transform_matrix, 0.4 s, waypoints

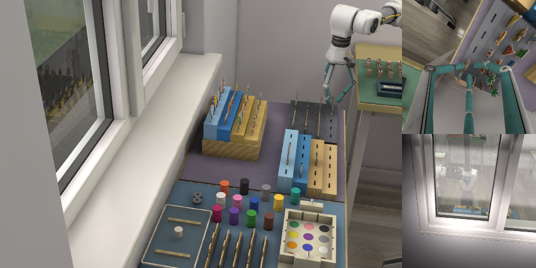R 516 -250 61, 0 1 -100, 100 10 0, 27, tips 0 -19 199, 17 10 200, -17 10 199. Base. Camera 453 1395 937, 26 -80 -54, -95 -31 0
matrix: -0.098 0.995 -0.002 0.516 0.995 0.098 0.008 -0.250 0.009 -0.001 -1.000 0.061; gripper: 0.027; thumb: 0.000 -0.019 0.199; index: 0.017 0.010 0.200; middle: -0.017 0.010 0.199
base: 0.000 0.000 0.000

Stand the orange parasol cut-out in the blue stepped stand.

matrix: -0.098 0.995 0.000 0.516 0.995 0.098 0.006 -0.251 0.006 0.001 -1.000 0.041; thumb: 0.000 -0.020 0.199
